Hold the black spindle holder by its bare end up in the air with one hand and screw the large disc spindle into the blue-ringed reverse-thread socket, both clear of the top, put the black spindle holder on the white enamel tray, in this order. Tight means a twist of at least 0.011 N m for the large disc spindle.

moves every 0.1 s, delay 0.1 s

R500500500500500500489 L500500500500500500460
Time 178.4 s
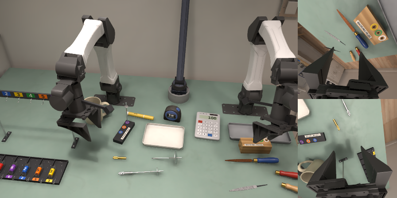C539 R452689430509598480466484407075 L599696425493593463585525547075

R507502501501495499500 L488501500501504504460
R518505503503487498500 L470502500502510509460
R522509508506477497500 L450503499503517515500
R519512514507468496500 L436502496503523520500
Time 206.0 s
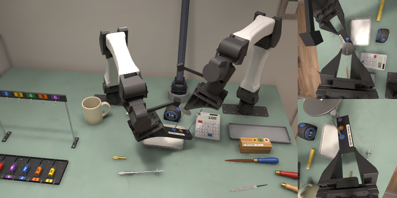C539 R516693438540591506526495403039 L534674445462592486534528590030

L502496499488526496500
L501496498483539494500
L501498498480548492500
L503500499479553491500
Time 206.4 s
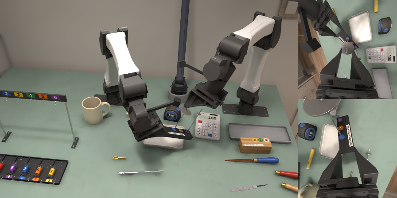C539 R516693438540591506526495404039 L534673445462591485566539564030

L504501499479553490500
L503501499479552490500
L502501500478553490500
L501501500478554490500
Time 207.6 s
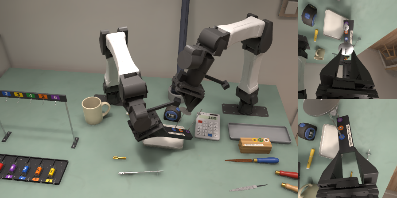C539 R516693438540591506526495404039 L536675443463592487494483402030

L499496499476554493500
L498497499477553494500
L498498499477552494500
L498498498479546494500
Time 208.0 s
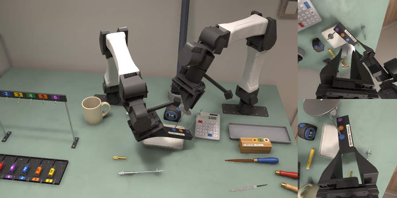C539 R516693438540591506526495404039 L536675443463592487429463440030

L498497499483537495500
L498497500490523498500
L499498500495510500500
L500498500
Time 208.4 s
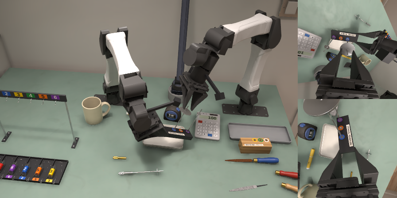C539 R516693438540591506526495404039 L535675443463592487410461484030

hold
L500497499499500501470
hold
hold
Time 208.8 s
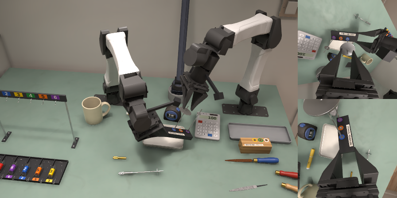C539 R516693438540591506526495404039 L535675443463592487409461484007

hold
L500497499500498502500
L501498499504487503500
L501498499510473505500
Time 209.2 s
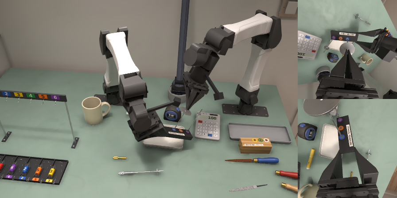C539 R516693438540591506526495404039 L535675443462592487410460482002

L501498498516459507500
L501498499520451508500
L501498499522446508500
L500498500522445508500
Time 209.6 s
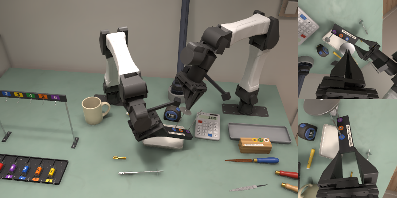C539 R516693438540591506526495403039 L536675443461591486439464429002

L500499499522446509500
L500499499522447509500
L499499498522446509500
L499499498523445509500
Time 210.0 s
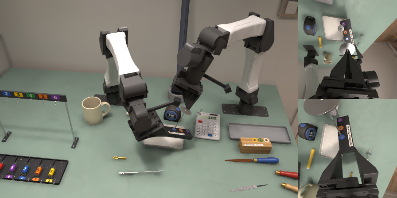C539 R516693438540591506526495404039 L536675444461591486508488401002

L499499497522446509500
L499499497522446508500
L499498497522446508500
L499498496522446509500
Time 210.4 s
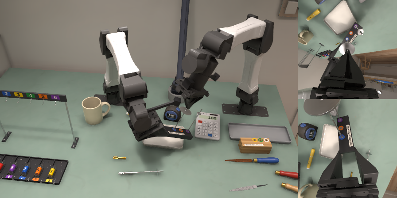C539 R516693438541591506526495404039 L535675445462591486572520434002

L499499496522446509500
L500499497521446509500
L500498497521446509500
L500498496521446509500
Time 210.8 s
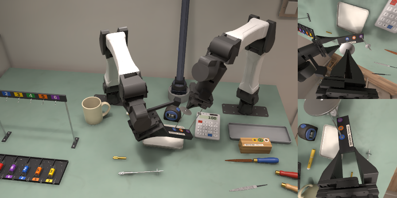C539 R516693438541591506525495403039 L535675445462592487592539507002

L500498496521446509500
L501497496520446509500
L501497496518452508500
L501497497514461507500
